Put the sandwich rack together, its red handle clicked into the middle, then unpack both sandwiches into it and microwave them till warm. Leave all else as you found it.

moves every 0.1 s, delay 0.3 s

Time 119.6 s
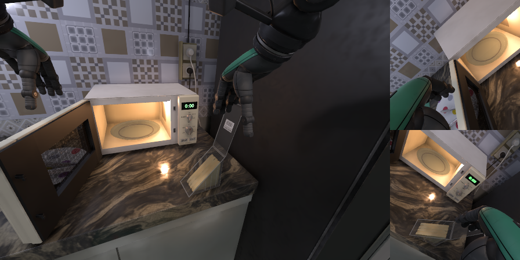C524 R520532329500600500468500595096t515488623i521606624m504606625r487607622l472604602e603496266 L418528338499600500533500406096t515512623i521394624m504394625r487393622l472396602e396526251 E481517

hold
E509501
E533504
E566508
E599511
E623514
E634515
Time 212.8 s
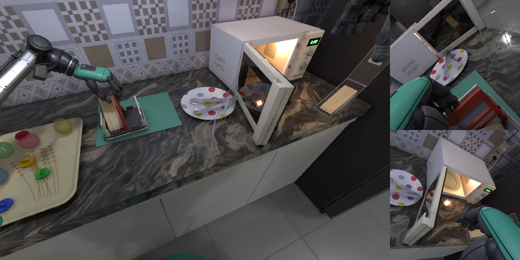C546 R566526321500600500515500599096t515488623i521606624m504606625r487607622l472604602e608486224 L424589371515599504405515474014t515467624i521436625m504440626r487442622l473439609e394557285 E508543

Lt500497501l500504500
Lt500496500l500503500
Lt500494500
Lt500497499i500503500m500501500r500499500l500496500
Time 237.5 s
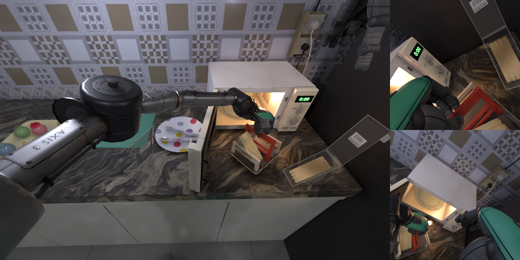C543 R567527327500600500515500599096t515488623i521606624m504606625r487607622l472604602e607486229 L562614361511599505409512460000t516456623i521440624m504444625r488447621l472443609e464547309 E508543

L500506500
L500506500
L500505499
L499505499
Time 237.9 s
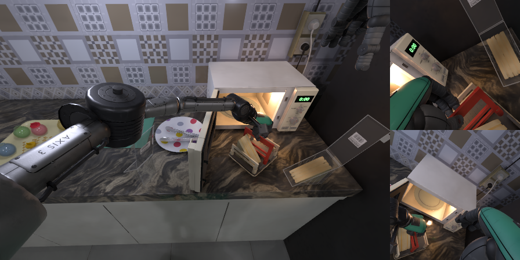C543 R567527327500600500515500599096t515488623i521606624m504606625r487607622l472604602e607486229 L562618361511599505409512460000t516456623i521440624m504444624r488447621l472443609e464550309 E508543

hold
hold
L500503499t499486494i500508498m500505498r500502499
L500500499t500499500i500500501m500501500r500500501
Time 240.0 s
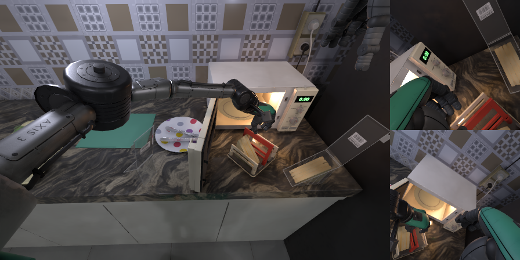C543 R567528327500600500515500599096t515488623i521606624m504606625r487607622l472604602e607486229 L559603361513599507411515458026t515473624i521433626m504433625r488432622l472430609e458538311 E508543

L478451496503492497500
L477451496503492497500
L476452496502492497500
L471455495502491497500e470475486
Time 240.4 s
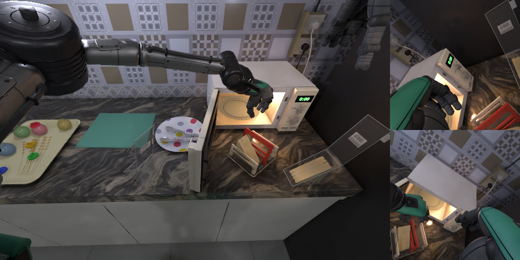C543 R567527327500600500515500599096t515488623i521606624m504606625r487607622l472604602e607486229 L550582359516598514417521448026t515473624i521433626m504433625r488432622l472430609e445521310 E508543

L465461494503491497500
L458470493503491497500
L452479493503490497500
L448488493503491497500e454500478
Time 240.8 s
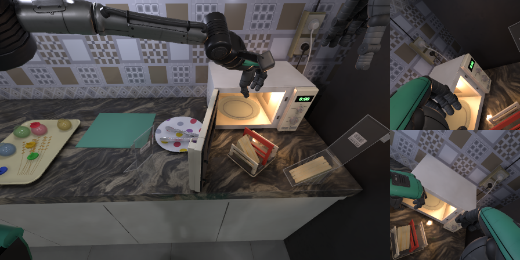C543 R567527327500600500515500599096t515488623i521606624m504606625r487607622l472604602e607486229 L539562358519596520426527439026t515473624i521433626m504433625r488432622l472430609e432510305 E508543

L447496492503492498500e454505476
L446500492503492498500e453512474
L446501492503491497500e455517472
L446501492502491497500e457520469
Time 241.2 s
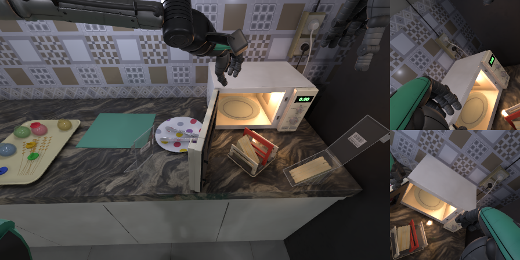C543 R567527327500600500515500599096t515488623i521606624m504606625r487607622l472604602e607486229 L520552355521594528436535431026t515473624i521433626m504433625r488432622l472430609e414507297 E508543

L446503492502492498500e460524466
L446504492503492498500e464528463
L447507492503492498500
L447509493502492498500
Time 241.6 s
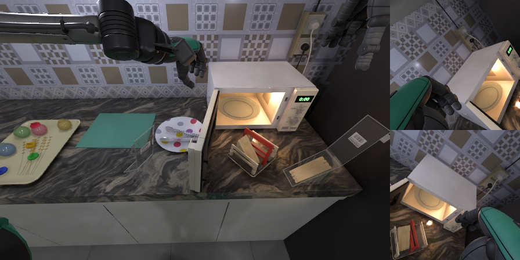C543 R567527327500600500515500599096t515488623i521606624m504606625r487607622l472604602e607486229 L497552351522591535447541426026t515473624i521433626m504433625r488432622l472430609e394514284 E508543

L448510493502492498500
L456509494502493498500
L467508495502494498500
L481505498
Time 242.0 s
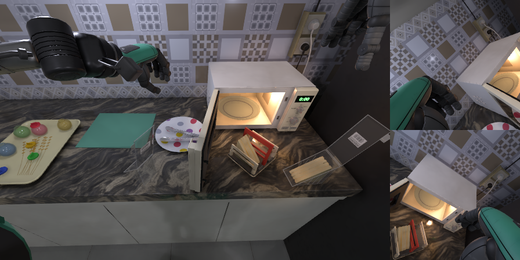C543 R567527327500600500515500599096t515488623i521606624m504606625r487607622l472604602e607486229 L474554348521588542458547422026t515473624i521433626m504433625r488432622l472430609e379528267 E508543

L492502500
hold
hold
hold
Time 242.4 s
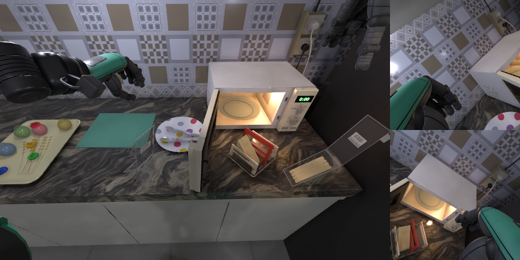C543 R567527327500600500515500599096t515488623i521606624m504606625r487607622l472604602e607486229 L460557346520586546466551421026t515473624i521433626m504433625r488432622l472430609e374539253 E508543

hold
Ri501500500r500487501l500497502
Ri502500500m501500500r500460494l502476507
R500500500i502500500m502500500r502440468l506444494
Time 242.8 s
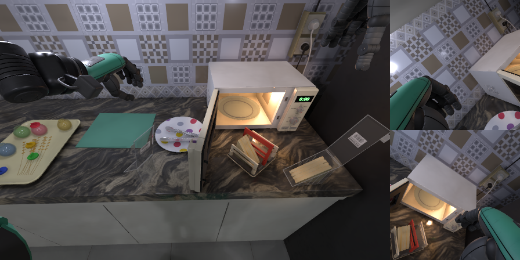C543 R567527327500600500515500599096t515488623i521606624m504606625r487607622l472604602e607486229 L459557346520587546466550420026t515473624i521433626m504433625r488432622l472430609e374540252 E508543

Rm502500500r503451451l507440465
Rr503477455l504464454
Rl501492468
Rl500501486
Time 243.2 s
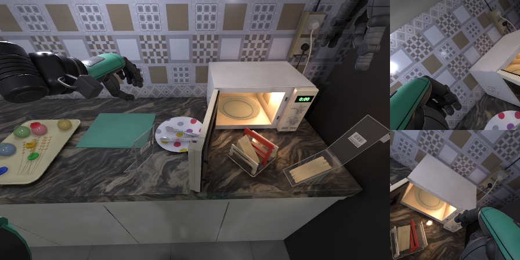C543 R567527327500600500515500599096t515488623i523605624m505606625r488551602l476559604e607486229 L459557346520587546466550420026t515473624i521433626m504433625r488432622l472430609e374540253 E508543

Rt500501500i500497501m500499500r500500497
R500499500t500505501i500494501m500495500
R500498500
Rt500505501m500495500
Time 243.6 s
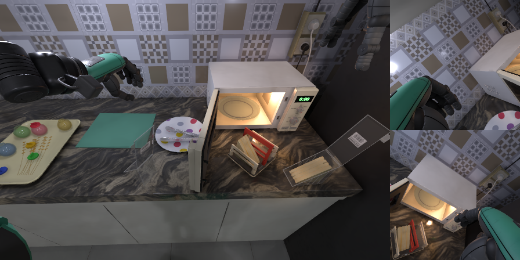C543 R567527327500600500515500599096t515488623i523605624m506606625r490540568l478539562e607486229 L459557346520587546466550420026t515473624i521433626m504433625r488432622l472430609e374540253 E508543

Rt500506501i500499500m500499500l500501499
Rt500501500m500498500
hold
Ri501500500
R502499500
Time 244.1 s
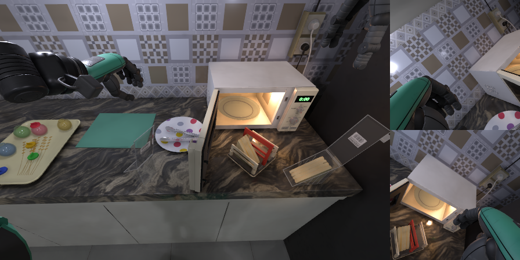C543 R567527327500600500515500599089t515496625i523599625m506601625r490540566l478539560e607486229 L459557346520587546466550420026t515473624i521433626m504433625r488432622l472430609e374540253 E508543

R509498499501501499500
R520497498502503498500
R533496497503504497500
R544496495503506496500e511511482
R554498491503507496500e513515479
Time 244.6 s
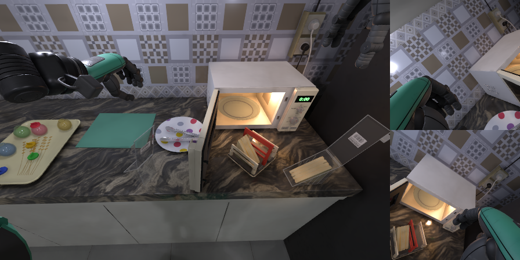C543 R568527327501600501515499599090t515494624i524599625m506599625r490540566l478539559e607486228 L459557346520587546466550420026t515473624i521433626m504433625r488432622l472430609e374540253 E508543

R560500488503507495500e515520476
R564505485502507495500e517526477
R564512483501507494500e518531479
R561519483500506494500e518536482
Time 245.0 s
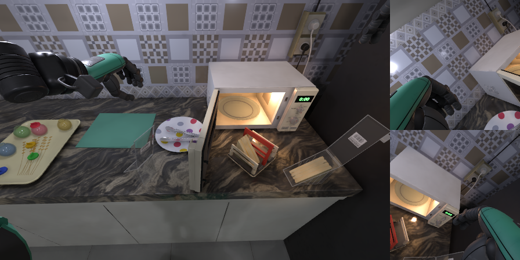C543 R586525325505600505523494597090t515494624i524599625m506599625r490540566l478539559e612491221 L459557346520587546466550420026t515473624i521433626m504433625r488432622l472430609e374540253 E508543

R554527485498504495500e517539487
R545533489497502495500e516542493
R534537495496499494500e514542501
R521539502495496493500e513544509 L500500500
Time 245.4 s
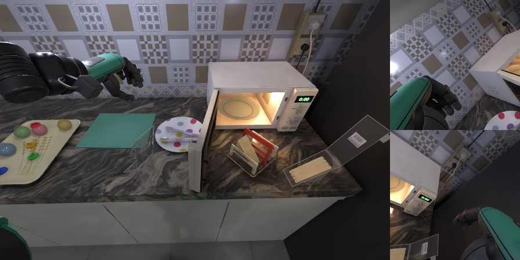C543 R613530318513599506531490594090t515494624i524599625m506599625r490540566l478539559e620505212 L459557346520587546466550420026t515473624i521433626m504433625r488432622l472430609e374540253 E508543

R509539509494494492500e511542516
R498535516494491491500e509537523
R489530521495489490500e505533528
R483523524496489488500e503527531 Le500500501
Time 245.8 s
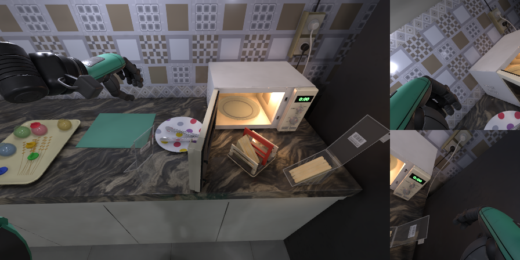C543 R628545316520598502529492595090t515494624i524599625m506599625r490540566l478539559e627524212 L459557346520587546466550420026t515473624i521433626m504433625r488432622l472430609e374540253 E508543

R478517525496488487500e501521533
R475509525497488487500e499512532
R475505523498489487500e497508530
R477500520499490488500e496506527
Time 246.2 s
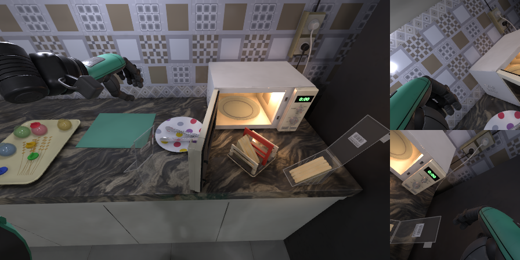C543 R625558324534594499514496599090t515494624i524599625m506599625r490540566l478539559e629538223 L459557345520587546466550420026t515473624i521433626m504433625r488432622l472430609e374540253 E508543

R480499516499491490500e496502522
R485498512499493492500e497500516
R489497508500496494500e498499511
R494499504500498497500
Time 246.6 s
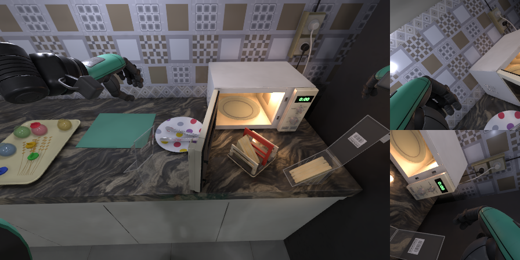C543 R615560334551586503497499600090t515494624i524599625m506599625r490540566l478539559e628543236 L459557345520587546466550420026t515473624i521433626m504433625r488432622l472430609e374540253 E508543

R498500501
R500499500
hold
hold
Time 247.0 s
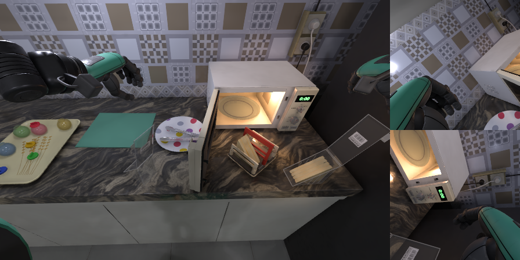C543 R610559338558581506490500599090t515494624i524599625m506599625r490540566l478539559e627542241 L459556345520587546466550420026t515473624i521433626m504433625r488432622l472430609e374540253 E508543

R500509500
R500520500
R500533500
R501542500
R500546500
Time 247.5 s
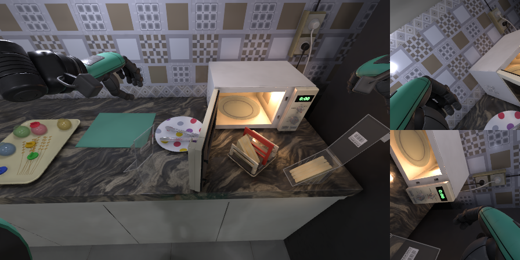C543 R610560338558581506490500599090t515494624i524599625m506599625r490540566l478539559e627542241 L459556345520587546466550420026t515473624i521433626m504433625r488432622l472430609e374540253 E508543

R500547500
R500547500
R501548500
R500548500
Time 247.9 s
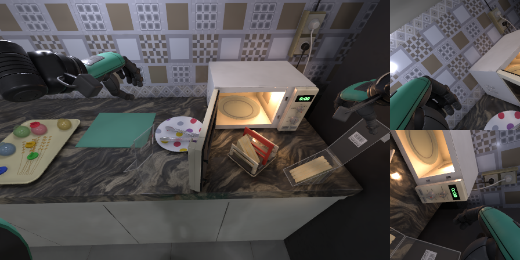C543 R610577338558581506490500599090t515494624i524599625m506599625r490540566l478539559e627545238 L459556345520587546466550420026t515473624i521433626m504433625r488432622l472430609e374540253 E508543

R500547500501500499500
R500546500
R500544500500500500500e497509504
R500535499
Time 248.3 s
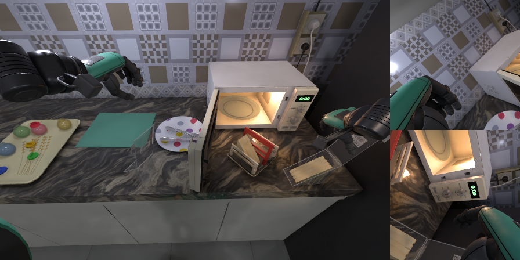C543 R610597338558581506489500599090t515494624i524599625m506599625r490540566l478539559e627550237 L459556345520587546466550420026t515473624i521433626m504433625r488432622l472430609e374540253 E508543

R500523500
R500513500
hold
hold
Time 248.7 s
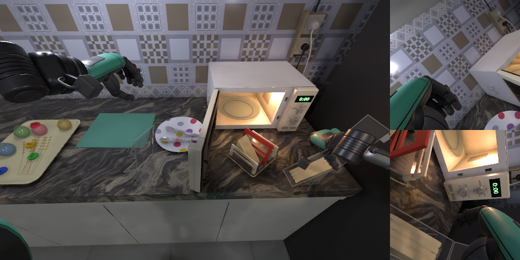C543 R610616338558581506490500599090t515494624i524599625m506599625r490540566l478539559e625555239 L459557346520587546466550420026t515473624i521433626m504433625r488432622l472430609e374540253 E508543

hold
hold
R500506500
R501513500
R504519500
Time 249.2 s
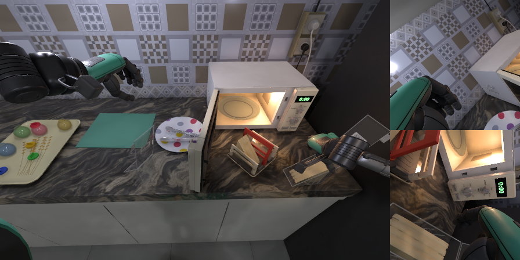C543 R610619338558581506490500599090t515494624i524599625m506599625r490540566l478539559e625556239 L459557345520587546466550420026t515473624i521433626m504433625r488432622l472430609e374540253 E508543

R508520501
R508519501
R507517501
R506514500
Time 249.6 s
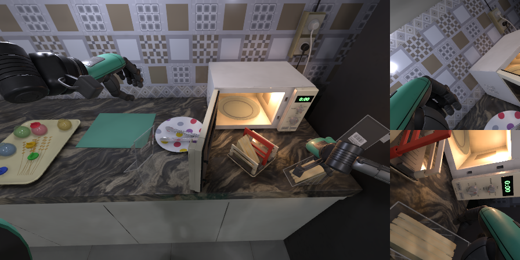C543 R612625339558581506490500599090t515494624i524599625m506599625r490540566l478539559e624558240 L459557345520587546466550420026t515473624i521433626m504433625r488432622l472430609e374540253 E508543

R505510500
R503506500
hold
hold
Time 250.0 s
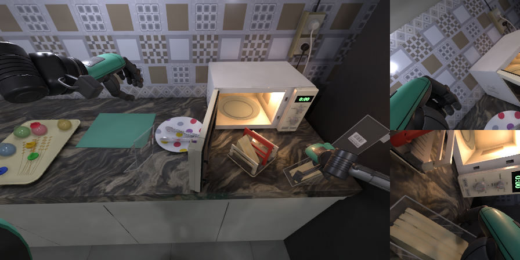C543 R614632339558581506490500599090t515494624i524599625m506599625r490540566l478539559e624560240 L459557345520587546466550420026t515473624i521433626m504433625r488432622l472430609e374540253 E508543

Rt500504500i500497500m500497500
Rt500506500i500495500m500495500
Rt500506500i500495500m500495500
Rt500506500i500495500m500495500
Rt500506500i500495500m500495500
